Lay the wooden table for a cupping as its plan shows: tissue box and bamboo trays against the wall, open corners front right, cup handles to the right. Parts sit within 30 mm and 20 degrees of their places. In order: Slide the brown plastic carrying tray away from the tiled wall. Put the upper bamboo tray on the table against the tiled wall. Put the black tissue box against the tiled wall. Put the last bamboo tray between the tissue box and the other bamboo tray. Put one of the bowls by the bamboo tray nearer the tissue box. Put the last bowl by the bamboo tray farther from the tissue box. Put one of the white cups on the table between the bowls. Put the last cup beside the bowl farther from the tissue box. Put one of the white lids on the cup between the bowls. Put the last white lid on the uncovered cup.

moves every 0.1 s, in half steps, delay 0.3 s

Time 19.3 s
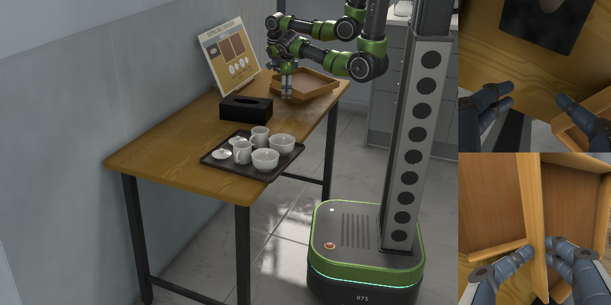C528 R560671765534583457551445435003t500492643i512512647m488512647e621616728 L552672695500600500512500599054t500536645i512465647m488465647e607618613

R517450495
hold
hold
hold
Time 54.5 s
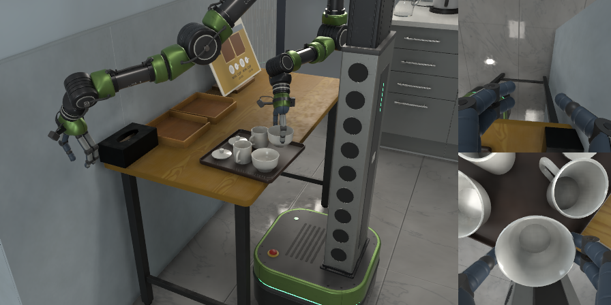C528 R537677623500600500498500600083t500450645i512550646m488550647e598617701 L384660547504600502413502550052t500536645i512467646m488467646e474584571

R383490531500492500500
R383508537
R385522542500494500500
R389534544501494503500
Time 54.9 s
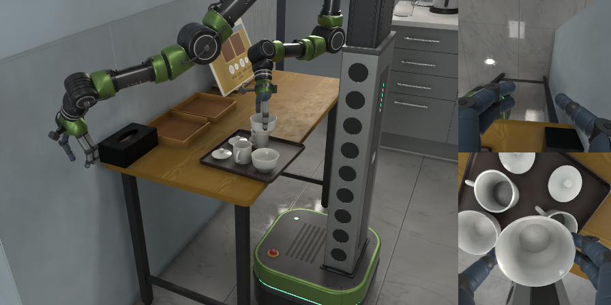C528 R518669627500600500494500600083t500450645i512550646m488550647e588617693 L384660547504600502413502550052t500536645i512467646m488467646e474584571

R393540545501492503500
R394544547501492503500
R395544546500492500500
R399544545500494500500
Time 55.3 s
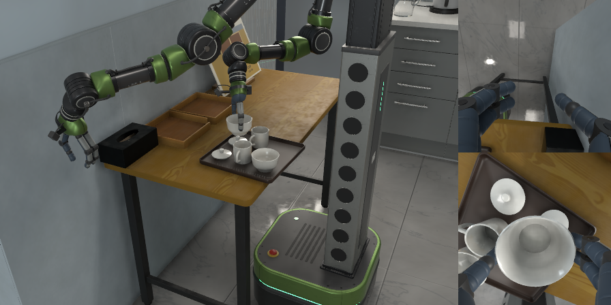C528 R497675634500600500490500600083t500450645i512550646m488550647e574615688 L384660547504600502413502550052t500536645i512467646m488467646e474584571

R414536540499496502500
R436528530499496502500
R464516519
hold
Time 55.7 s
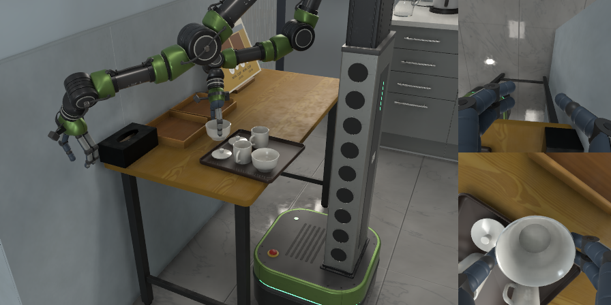C528 R479683642501600500486500599083t500450645i512550646m488550647e557609686 L384660547504600502413502550052t500536645i512467646m488467646e475584571

hold
hold
hold
R503510499
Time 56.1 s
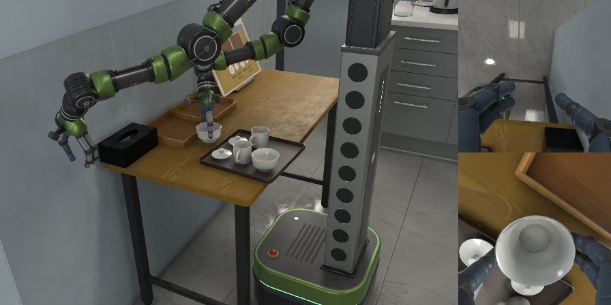C528 R474686645500600500485500599083t500450645i512550646m488550647e552607685 L384660547504600502413502550052t500536645i512467646m488467646e475584571

R503520499502500501500
R503526499
R502520501
R502514501
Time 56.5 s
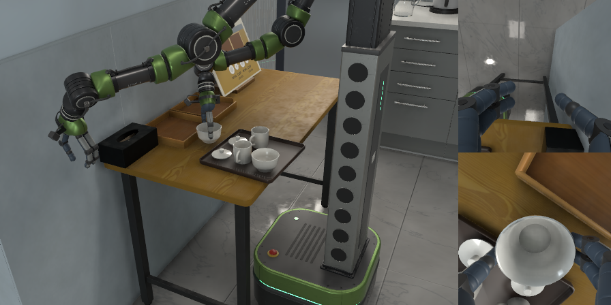C528 R474687644500600500485500599083t500450645i512550646m488550647e551606685 L384660547504600502413502550052t500536645i512467646m488467646e475584571

R502508501t500510500i500490500m500491500
Rt500503500i500497500m500497500
R504498501t500499500i500501500m500501500
R504494501t500498500i500502500m500502500
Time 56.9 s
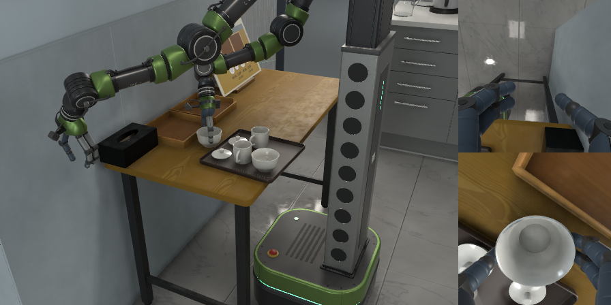C528 R474691644500600501485499599083t500450645i512550646m488550647e550606684 L384660547504600502413502550052t500536645i512467646m488467646e475584571

R504490501t500497500i500503500m500503500
R504480499t500496500i500504500m500504500
R508468496t500488500i500511500m500511500
R521458484t500490500i500509500m500508500
R535452466t500498500i500501500m500501500
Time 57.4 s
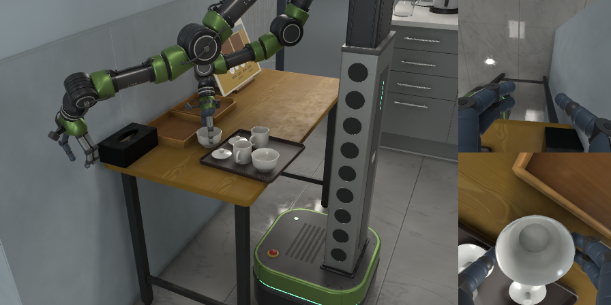C528 R474690644500600501485499599089t500447645i512553646m488553647e550606685 L384660547504600502413502550052t500536645i512467646m488467646e475584571

R561456443t500497500i500503500m500503500
R578462424
R589472415m500504500
R591478411
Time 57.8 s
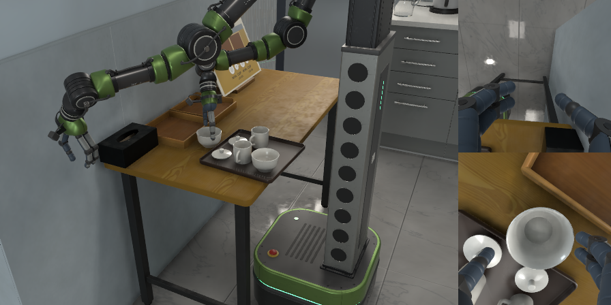C528 R477683640500600501485499599104t500439645i512560647m488560647e557609684 L384660547504600502413502550052t500536645i512467646m488467646e475584571

R591484409
R591488409498500499500
R593490410
R593492412
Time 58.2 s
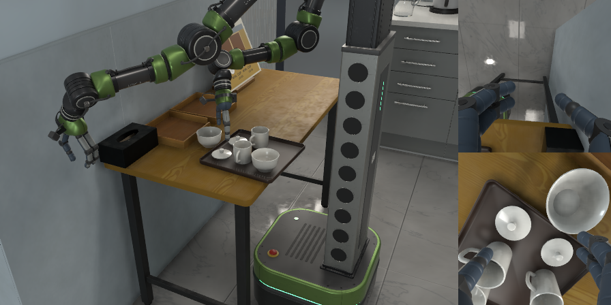C528 R493678625499600501485499599111t500435645i512564647m488564647e567612682 L384660547504600502413502550052t500536645i512467646m488467646e474584571

R593492412
R589494415
R577494426
R561496443
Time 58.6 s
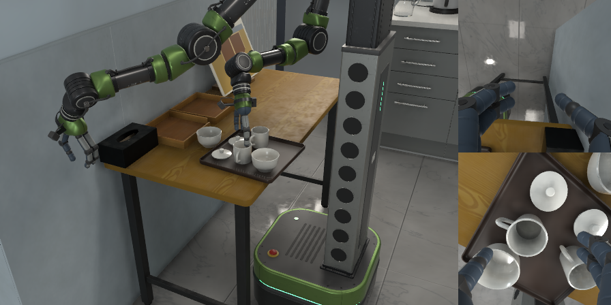C528 R509676608500600501485499599111t500435645i512564647m488564647e574614680 L384660547504600502413502550052t500536645i512467646m488467646e474584571

R537496467
hold
hold
hold
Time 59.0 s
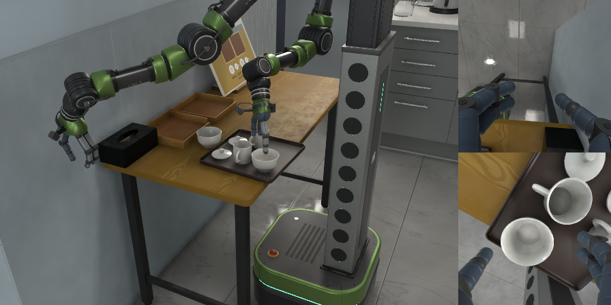C528 R521675596500600501485499599111t500435645i512564647m488564647e576614677 L384660547504600502413502550052t500536645i512467646m488467646e474584571

R504528501
R504554501
R504568501
R504560501t500505500i500496500m500496500
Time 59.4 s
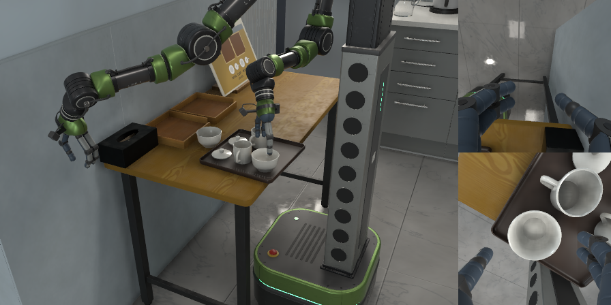C528 R522675595500600500485500599111t500435645i512564647m488564647e576614677 L384660547504600502413502550052t500536645i512467646m488467646e474584571

R504542501t500513500i500488500m500488500
R502524501t500513500i500488500
R502510501t500513500i500488500m500489500
R502504501t500513500i500488500m500488500
